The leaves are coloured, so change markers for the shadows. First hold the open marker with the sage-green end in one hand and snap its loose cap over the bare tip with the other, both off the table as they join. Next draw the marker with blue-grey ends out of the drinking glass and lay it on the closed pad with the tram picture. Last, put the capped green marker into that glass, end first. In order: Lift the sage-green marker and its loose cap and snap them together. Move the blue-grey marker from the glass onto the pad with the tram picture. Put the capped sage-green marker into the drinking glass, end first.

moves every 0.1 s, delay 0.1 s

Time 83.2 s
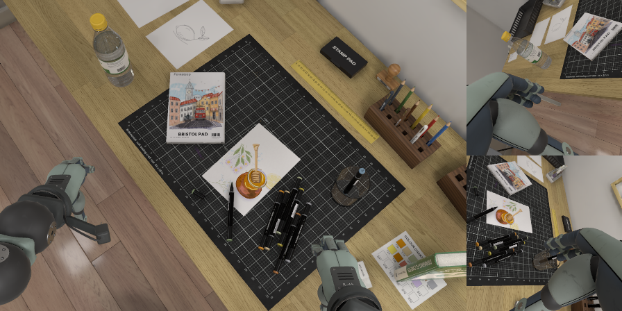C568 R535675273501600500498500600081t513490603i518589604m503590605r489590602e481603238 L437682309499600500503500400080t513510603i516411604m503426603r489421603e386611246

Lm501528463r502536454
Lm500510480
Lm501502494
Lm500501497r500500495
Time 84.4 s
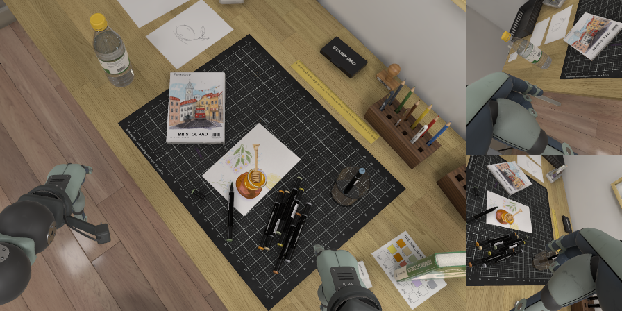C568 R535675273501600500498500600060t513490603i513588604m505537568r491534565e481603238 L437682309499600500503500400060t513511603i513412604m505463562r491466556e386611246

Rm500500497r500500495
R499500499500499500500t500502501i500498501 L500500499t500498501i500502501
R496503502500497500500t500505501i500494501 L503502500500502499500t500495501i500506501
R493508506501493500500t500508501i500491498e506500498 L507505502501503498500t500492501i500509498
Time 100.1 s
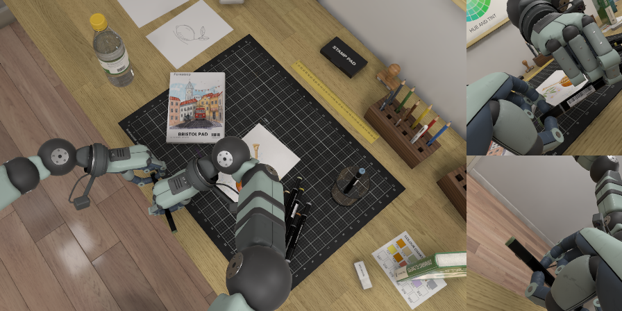C568 R466720313468594487412465469001t516529590i516546592m505538553r492536547e508659270 L460721330546587484415538462002t515472590i517453592m505462553r491464547e374665278

R497498502 L502500493t504485492i502515489
R497498502 L502499493t504483490i503516489
L502499493t504481488i503517488
R498499501
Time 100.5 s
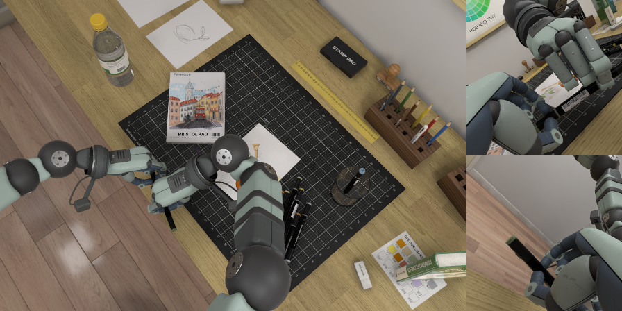C568 R465720314468594487412465469001t516529590i516546592m505538553r492536547e508659270 L460721329546587484415538462002t514473591i516453591m505462553r491464547e374664278

L502500494
hold
hold
R499497497t501517491 Li503516489
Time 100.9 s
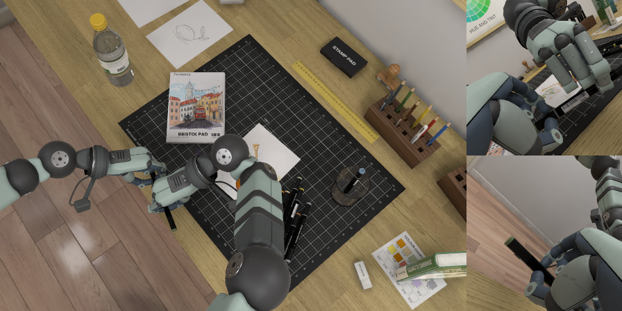C568 R465721315468594487412465469001t516529590i516546592m505538553r492536547e508660270 L460721329546587484416538462002t514473592i516453591m505462553r491464547e374664278

R500497494t501516492i504484489 L502500494499501500500t504482489i503515490
R501498492
R502499492t501515492i503485490 Lt504483490i503514491
Lt503485491i502512492
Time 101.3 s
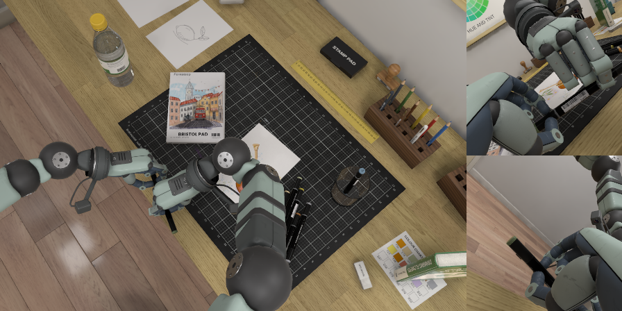C568 R466720313468594488412465469001t515529590i516546592m505538553r492536547e509658270 L461721328546587483415537463002t515473592i516454591m505462553r491464547e374664278

Lt503487492i502510494
Rt502514493 Lt502486491i502511493
Lt503484490i503512492
Rt502511495i502489493 Lt503483490i503513492
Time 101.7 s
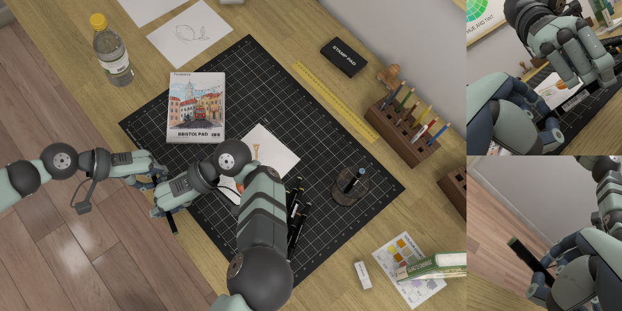C568 R466720312468594488412465469001t515529590i516546592m505538553r492536547e509657269 L461721327546587483415537463003t515473592i516454591m505462553r491464547e374664278

Rt501504498i501496498
R498499498t500499500i500500501
Ri500501500
hold
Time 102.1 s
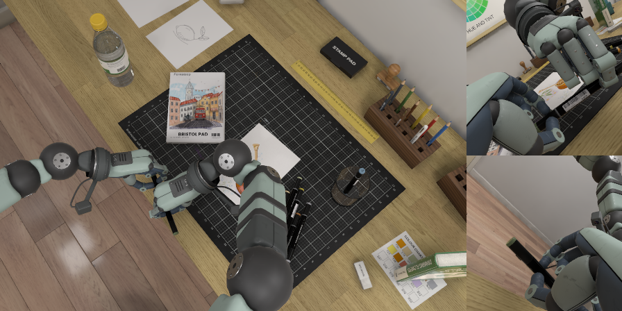C568 R466720312468594488412465469003t515527591i516547593m505538553r492536547e509657269 L461721327546587483415537463003t516473592i516454591m505462553r491464547e374664278

Rt500500499i500501499
Rt500498499i500503499
Rt500493500i499509499m500499503r500499502
Rt499489499i498512499m500499506r500499504
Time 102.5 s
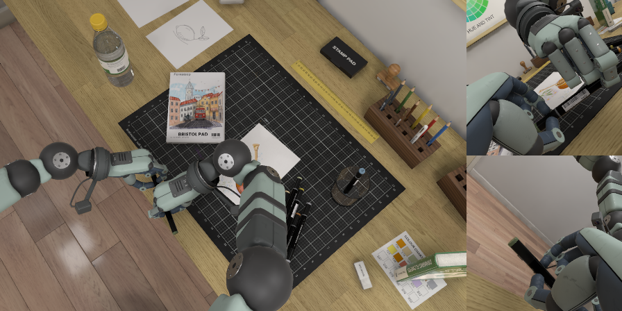C568 R466720312468594488412465469006t514525590i516549592m505538553r492536547e509657270 L461721328546587483415538463002t516473592i516454591m505462553r491464547e374664278

R499499499t499486501i498512500m500498506r500498505 Lt501485491i502511493
Rt499492500m500500505r500499505 Lt501488493i502508495
R500496499t500498500m500500504r500499504 Lt500491495i501505497
R503489500t501503500i500501500r500500503 Li500506497
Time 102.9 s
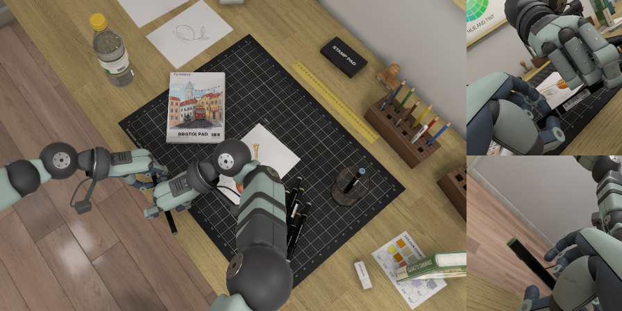C568 R466720312468594488412465469024t513512590i514562591m505536559r492534553e509657270 L461721328546587483415538463002t516473591i518454592m505462553r491464547e374664278

R507480501501501499500t501504500m500500502
R514473502503502498500
R519475501505505497500t500501500
R524484499508509496500
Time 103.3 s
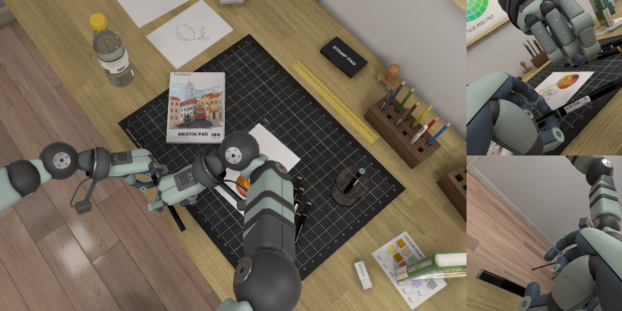C568 R471712314469595491410468470021t514516590i514563591m505536562r492534555e511653267 L461721328546587483415537463002t516472591i516453592m505462553r491464547e374664278

R527492498511512494500 L499499499500499500500
R529495497513513494500 L498499499500498500500
R529495497513513494500 L497498500501497500500
R529497498512513493500 L496497501501497500500
